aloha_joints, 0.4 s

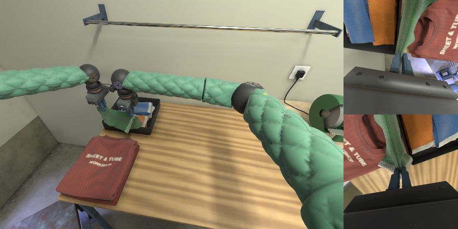R joints 78 7 -86 87 73 -91 5, 757 212 995, 8 -1 -100, 96 -27 8, 7. L joints 92 57 -104 101 85 -74 -60, 801 369 996, 9 -1 -100, -96 27 -8, 8. Torso joints 765. Base. Head 0 41. Camera 151 7 1532, 75 0 -66, 0 -100 0
[1.609, 0.999, -1.813, 1.767, 1.483, -1.290, -1.056, 0.07, 1.362, 0.127, -1.506, 1.524, 1.270, -1.592, 0.087, 0.07, 0.765, 0.000, 0.000, 0.000, 0.002, 0.716]

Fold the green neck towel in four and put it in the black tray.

[1.590, 0.995, -1.815, 1.762, 1.471, -1.280, -1.002, 0.05, 1.350, 0.129, -1.516, 1.527, 1.260, -1.577, 0.044, 0.06, 0.765, 0.000, 0.000, 0.000, 0.005, 0.717]
